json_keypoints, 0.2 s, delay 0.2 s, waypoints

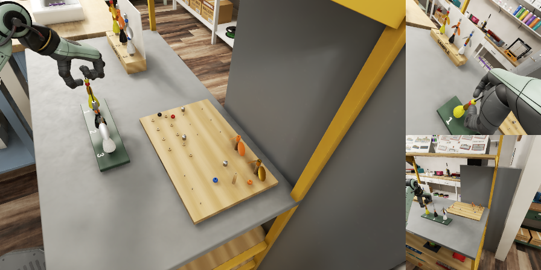R 574 140 117, 2 0 -100, 99 14 2, 11, tips 22 35 128, 23 77 130, 8 52 84, -13 49 75. Base. Camera 408 -552 570, 48 51 -72, 77 -64 6
{"arm": {"points": [571.8, 139.9, 237.4, 558.7, 137.9, 117.1, 589.0, 142.2, 117.6], "thumb": [22.2, 34.8, 128.4], "index": [23.4, 76.9, 130.3], "middle": [8.3, 52.1, 84.5], "ring": [-13.5, 48.7, 74.8]}, "base": [0.0, 0.0, 0.000]}

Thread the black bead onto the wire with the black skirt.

{"arm": {"points": [572.1, 139.7, 276.4, 559.2, 137.6, 156.2, 589.2, 141.7, 156.7], "thumb": [22.2, 35.6, 128.4], "index": [23.4, 77.2, 129.9], "middle": [8.3, 52.2, 88.6], "ring": [-13.5, 48.2, 79.2]}, "base": [0.3, 0.0, -0.001]}
